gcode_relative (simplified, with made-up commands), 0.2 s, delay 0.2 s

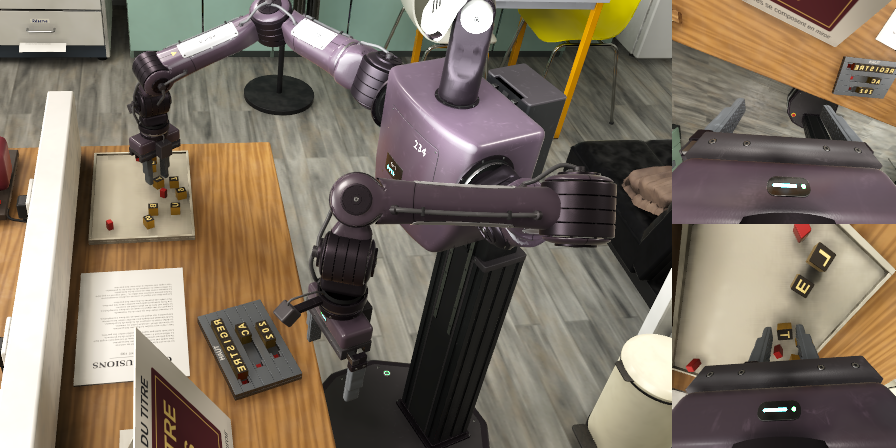R 462 -528 860, 0 0 -100, -94 -33 0, 33. L 457 331 1127, 0 0 -100, 0 -100 0, 110. Base. Camera 881 973 2029, -41 -65 -64, -89 45 10

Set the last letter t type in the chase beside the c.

T1 G91 G1 X-0.2 Y-0.2 Z-1.7
